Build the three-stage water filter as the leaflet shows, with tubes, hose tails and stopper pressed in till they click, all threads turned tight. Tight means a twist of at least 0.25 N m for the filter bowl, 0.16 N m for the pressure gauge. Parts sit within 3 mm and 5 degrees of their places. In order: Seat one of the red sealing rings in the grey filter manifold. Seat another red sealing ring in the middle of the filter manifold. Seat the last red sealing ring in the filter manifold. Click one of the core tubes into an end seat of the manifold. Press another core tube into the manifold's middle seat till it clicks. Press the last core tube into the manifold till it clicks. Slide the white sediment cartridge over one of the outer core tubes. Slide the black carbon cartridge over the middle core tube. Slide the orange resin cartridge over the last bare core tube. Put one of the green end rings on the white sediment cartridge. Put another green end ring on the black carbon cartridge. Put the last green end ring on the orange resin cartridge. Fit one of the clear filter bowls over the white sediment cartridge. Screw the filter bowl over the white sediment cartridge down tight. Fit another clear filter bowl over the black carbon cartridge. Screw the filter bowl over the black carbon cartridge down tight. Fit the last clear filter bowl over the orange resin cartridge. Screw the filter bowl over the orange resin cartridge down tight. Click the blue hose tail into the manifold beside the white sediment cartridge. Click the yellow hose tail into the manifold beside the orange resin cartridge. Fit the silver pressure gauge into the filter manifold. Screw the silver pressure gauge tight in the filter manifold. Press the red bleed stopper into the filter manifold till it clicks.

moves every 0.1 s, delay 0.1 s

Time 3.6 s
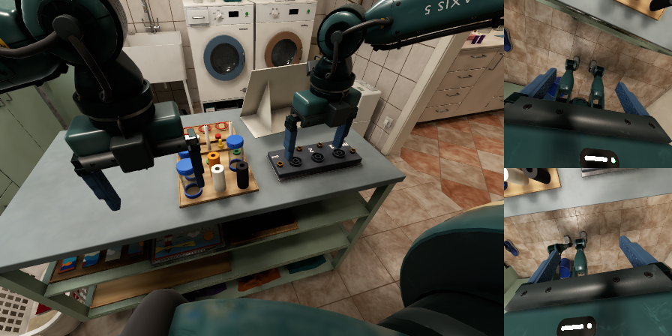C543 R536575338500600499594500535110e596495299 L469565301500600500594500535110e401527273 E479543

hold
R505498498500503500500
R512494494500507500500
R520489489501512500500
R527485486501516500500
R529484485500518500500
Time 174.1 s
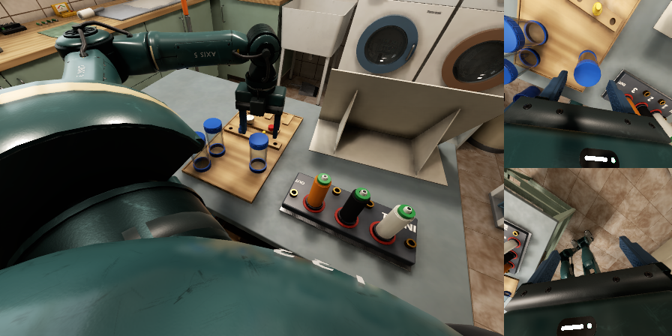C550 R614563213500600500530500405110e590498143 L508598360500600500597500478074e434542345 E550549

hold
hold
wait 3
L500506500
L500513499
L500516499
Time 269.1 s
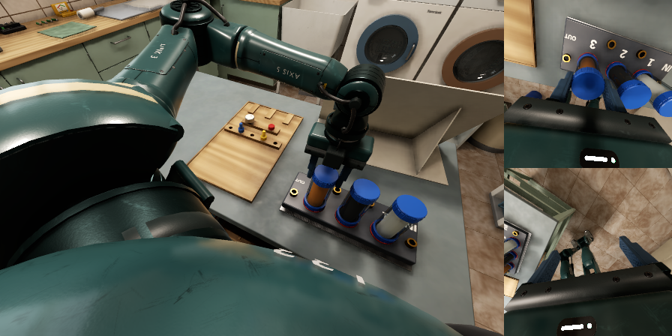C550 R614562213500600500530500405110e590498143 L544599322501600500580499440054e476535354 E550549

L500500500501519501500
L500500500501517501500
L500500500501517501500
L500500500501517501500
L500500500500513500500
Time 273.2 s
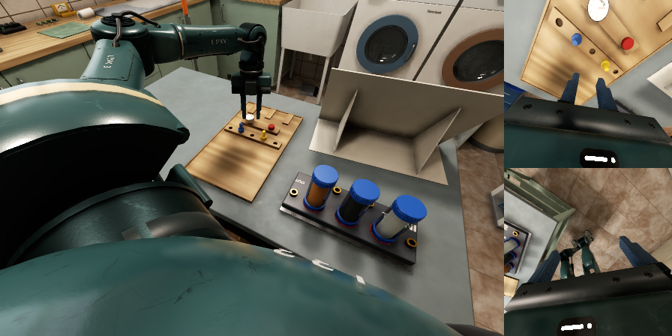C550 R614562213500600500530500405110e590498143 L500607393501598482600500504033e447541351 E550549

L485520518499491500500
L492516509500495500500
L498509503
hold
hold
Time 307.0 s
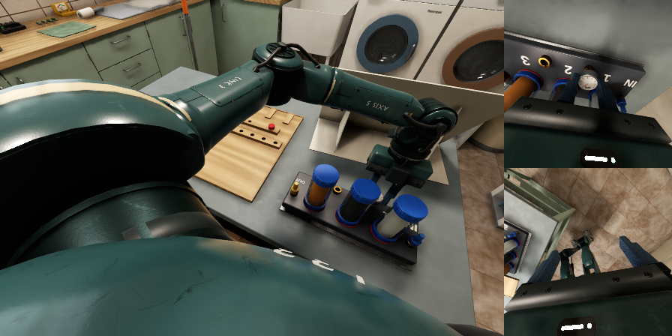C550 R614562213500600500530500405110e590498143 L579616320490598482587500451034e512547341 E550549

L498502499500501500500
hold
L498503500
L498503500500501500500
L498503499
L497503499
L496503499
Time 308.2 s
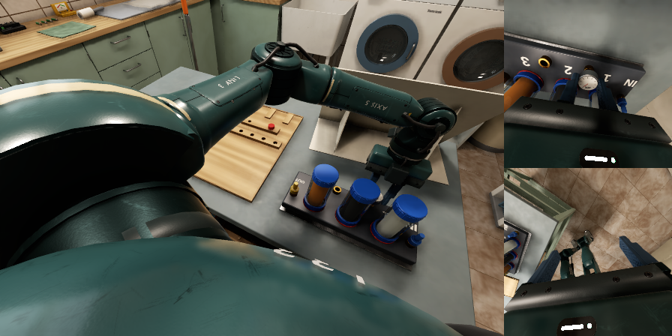C550 R614562213500600500530500405110e589498143 L579616320490598483587500450034e512547341 E550549

hold
L499500500500501500500
L499501500500508500500
L499501500500516500500
L499502500500521500500
L499502500500520500500
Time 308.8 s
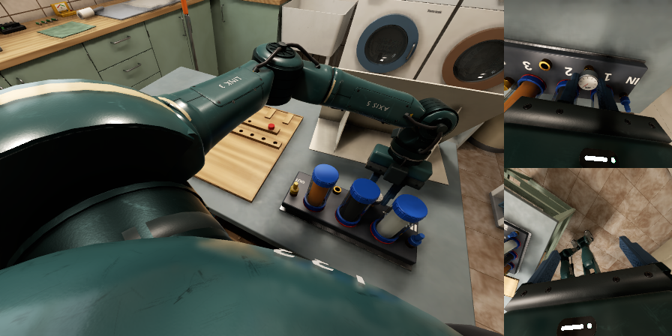C550 R614562213500600500530500405110e589498143 L579616320488598484578500438034e513547340 E550549

L500502500500512500500
L500502500500505500510
L500502500500501500505
hold
hold
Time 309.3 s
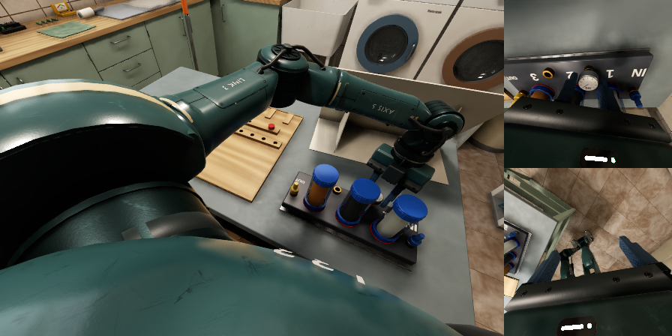C550 R614562213500600500530500405110e589498143 L579617320485598486568500427039e514547339 E550549

L500499500500497500500
L500498500500483500500
L500498499500471500500
L499499493500477500500
L500501489
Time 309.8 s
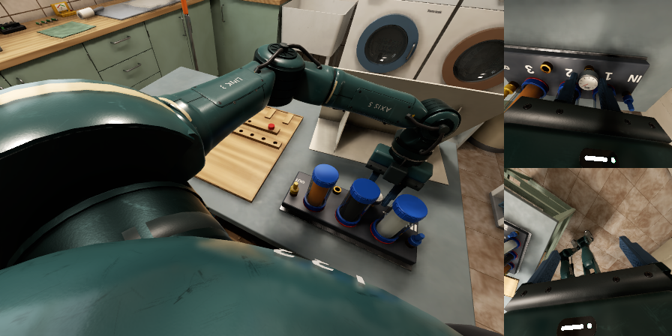C550 R614562213500600500530500405110e589498143 L579616320489598484582500443039e512547341 E550549

L503501495
L507500503499500500500
L510500510
L509500512
L503500510
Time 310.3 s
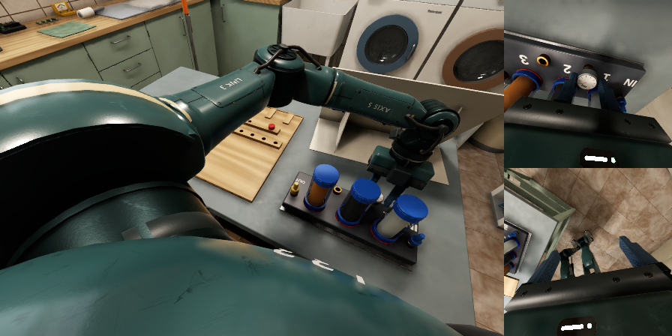C550 R614561213500600500530500405110e590498143 L581616320489598482587501451040e514548340 E550549

L496499507
L491500500
L490500493
L489500490
L490500489
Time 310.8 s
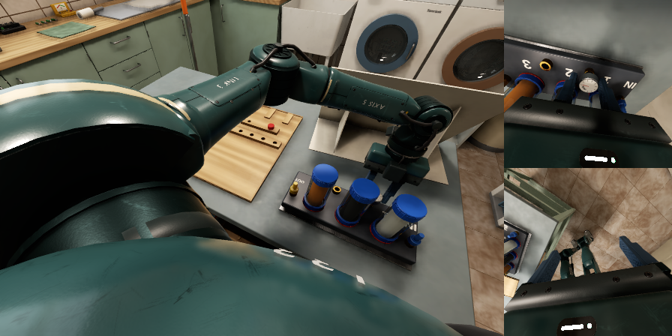C550 R614562213500600500530500405110e589498143 L579616321491598482587499451040e510547342 E550549

L496500490
L504500494
L509500501
L510500508
L511500511
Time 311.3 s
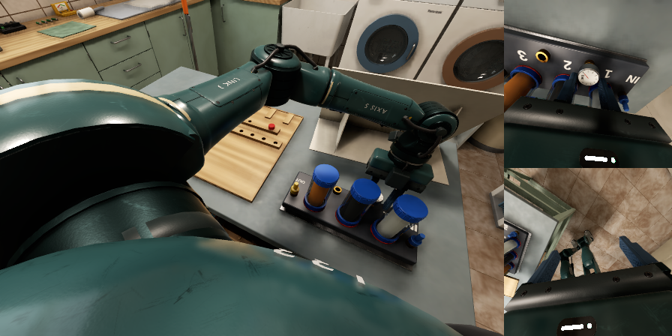C550 R614561213500600500530500405110e590498143 L579616318489598482587500450040e513548341 E550549

L509500511
L503499510
L495499507
L491499500
L490500493
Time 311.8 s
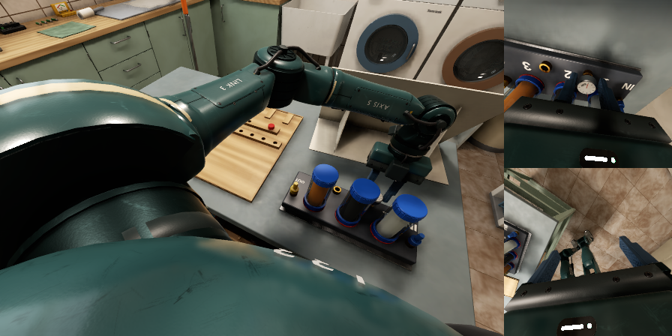C550 R614562213500600500530500405110e589498143 L580616323490598482587500450040e511548341 E550549

L489500489
L490500489
L497500491
L504501493
L509501500
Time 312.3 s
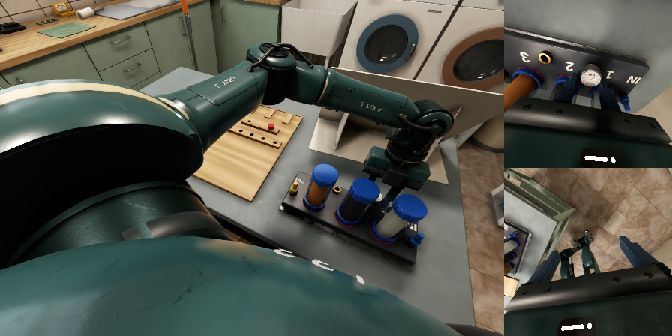C550 R614562213500600500530500405110e589498143 L578616318490598482587499450039e510547342 E550549

L509500507
L511499511
L509499512
L503499510
L495499506
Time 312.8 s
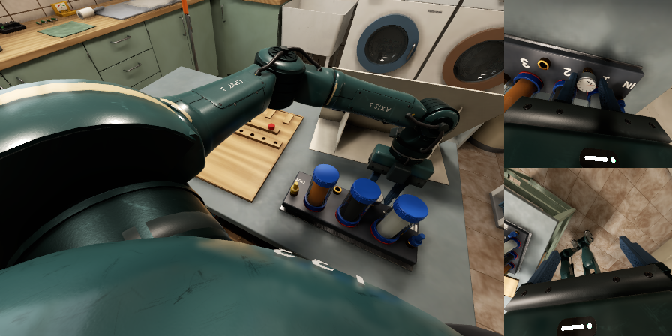C550 R614561213500600500530500405110e590498143 L581616322489598482587501450039e513548340 E550549

L491500500e492495506
L490500493
L489500490
L490500489
L496501490
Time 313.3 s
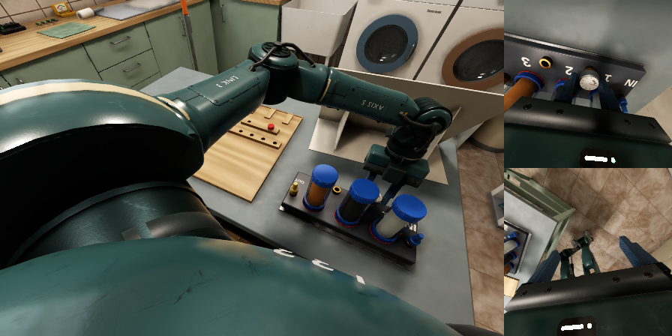C550 R614562213500600500530500405110e589498143 L578616320491598482587499450040e510547342 E550549

L503501493
L509501500
L510500508
L510500512
L509500512
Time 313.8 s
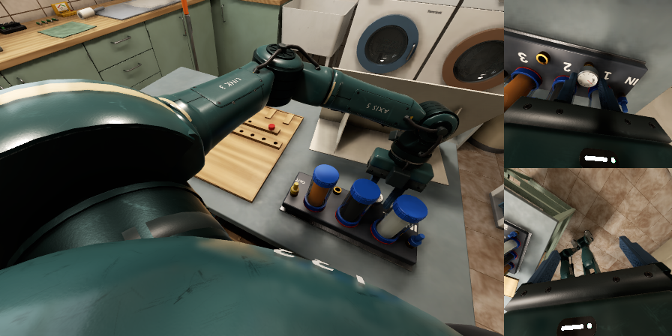C550 R614562213500600500530500405110e590498143 L580617319489598482587501450040e513547340 E550549

L503500510
L495499506
L490499500
L490500493
L489501489
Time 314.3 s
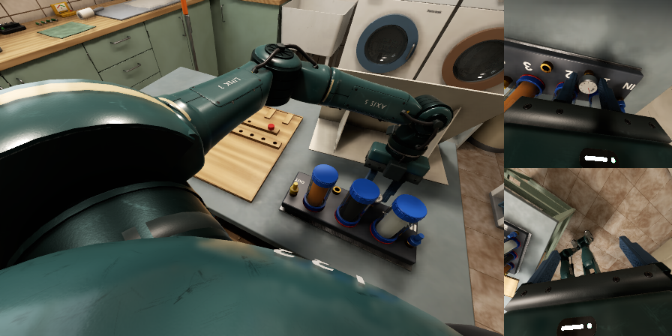C550 R614562213500600500530500405110e589498143 L579616322491598482587499450040e511547342 E550549

L490501488
L496501490
L504501493
L509501500
L510500508
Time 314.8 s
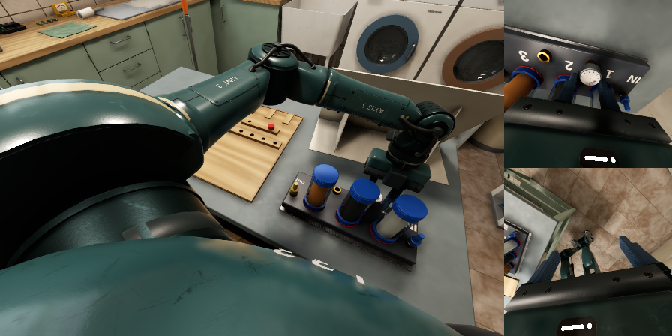C550 R614562213500600500530500405110e590498143 L579617317490598482587500450040e512547341 E550549

L510500512
L509499512
L503499510
L495499506
L490499500
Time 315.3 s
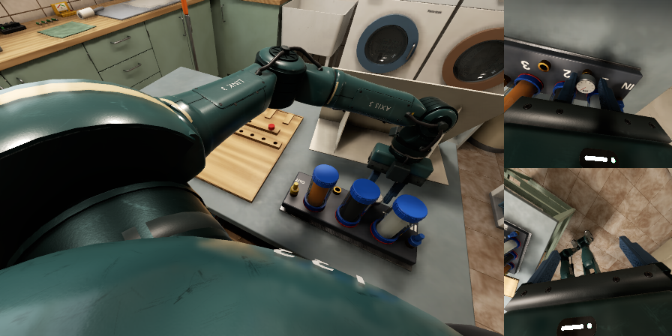C550 R614562213500600500530500405110e589498143 L581617322489598482587500450039e512548341 E550549

L490500493
L489500489
L489500489
L491501493
hold
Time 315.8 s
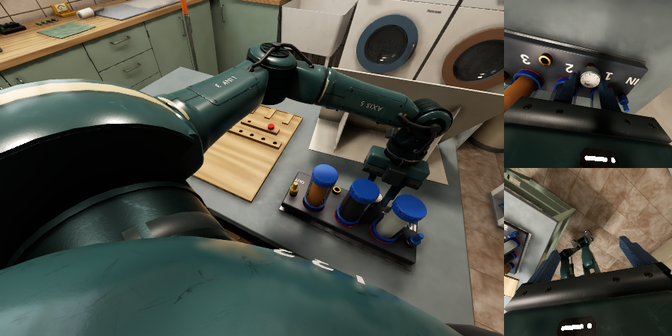C550 R614562213500600500530500405110e589498143 L577616318491598482587499450040e510547342 E550549

hold
hold
hold
L502502499
L508503497
